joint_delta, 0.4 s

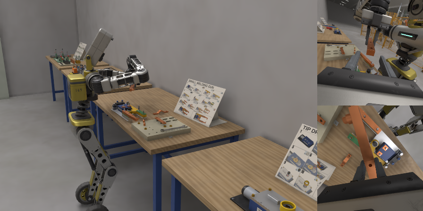R joints 101 19 -77 105 -75 103 -152, 355 -21 1094, 0 0 -100, -88 48 0, 26. L joints 75 44 -81 77 -10 87 -94, 421 96 1089, -49 -87 -1, -87 49 0, 56. Torso joints 417. Base. Camera -375 -2223 1664, 38 88 -30, 92 -39 0

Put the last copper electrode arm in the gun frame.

R503499503499503502501475 L496504501518499482501500 B500500500
